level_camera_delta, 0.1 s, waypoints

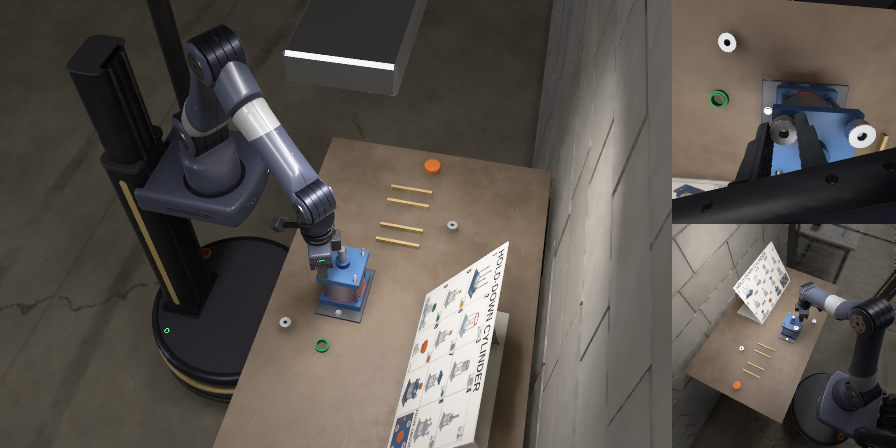R -91 1201 826, 0 100 0, -10 0 100, 25. Base. Camera 1345, -4 78 62, 100 5 0

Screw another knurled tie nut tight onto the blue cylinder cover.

R500500500501577501495 B500500500
